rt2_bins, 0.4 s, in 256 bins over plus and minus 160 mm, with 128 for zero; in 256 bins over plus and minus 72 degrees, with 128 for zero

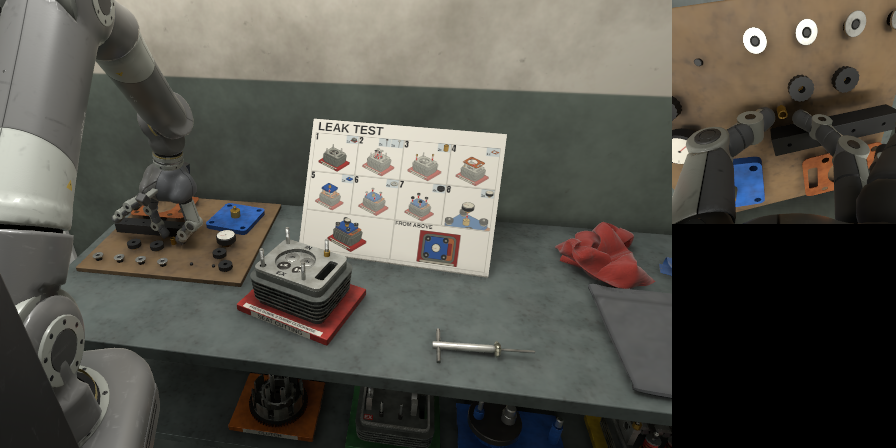R 645 -49 43, 7 14 -99, 48 86 16, 20, tips 0 -23 176, 30 124 157, 0 20 178, -30 124 157. Base. Camera -328 -270 622, 85 -14 -52, -16 -99 0

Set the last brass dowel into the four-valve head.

0 128 128 124 128 128 128 223 128 129 128 128 128 128 128 126 128 128 128 128 128 128 128
